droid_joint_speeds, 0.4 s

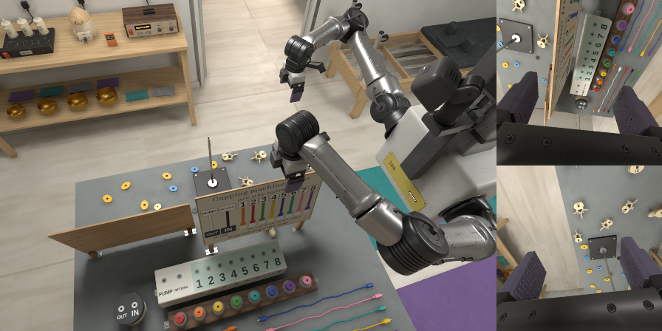R joints 25 103 -9 125 -71 97 -148, 323 -454 450, 0 0 -100, 0 100 0, 94. L joints 119 4 -93 71 -63 98 -112, 515 -56 560, 0 0 -100, 0 100 0, 94. Torso joints 614. Base. Camera 776 319 1258, -20 -51 -84, -95 30 5

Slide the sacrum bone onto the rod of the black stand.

[0.00, 0.00, 0.01, 0.00, 0.00, 0.00, 0.00, 0.00, 0.00, 0.00, 0.00, 0.00, 0.00, 0.00, 0.00, 0.00, 0.000, -0.002, -0.086, 0.271]
